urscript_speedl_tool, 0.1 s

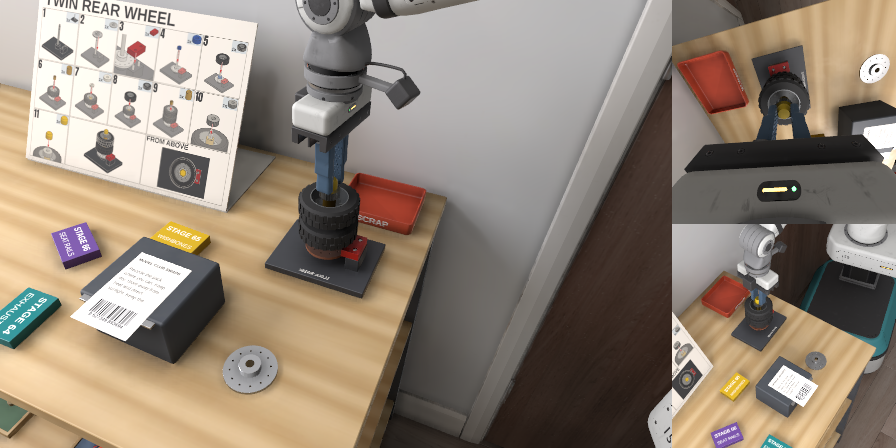R 8 346 515, 0 100 1, -49 0 -87, 19. Camera 492, 3 63 77, 100 -4 0

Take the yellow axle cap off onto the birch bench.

speedl(in_tool([-0.001, 0.003, -0.027, 0.00, 0.00, 0.00]), a=5)
rq_move(254)
